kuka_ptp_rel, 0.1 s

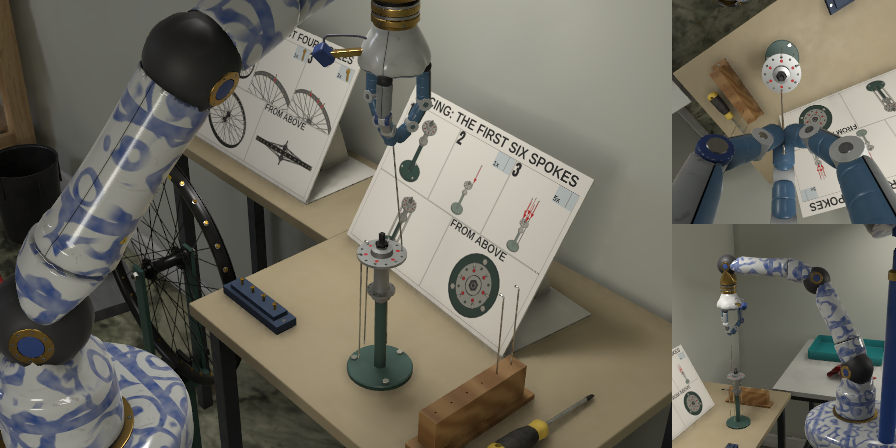R joints 38 30 54 68 -24 93 -18, 545 -49 1214, 1 0 -100, 88 48 1, 0, tips 0 -9 146, 7 4 147, -7 4 147. Torso joints 574. Base. Camera -248 -855 1778, 55 64 -53, 75 -66 -1

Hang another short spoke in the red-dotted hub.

PTP_REL {A1 0.04, A2 0.02, A3 -0.04, A4 0.46, A5 0.00, A6 -0.45, A7 0.11}
GRIP(0.0)
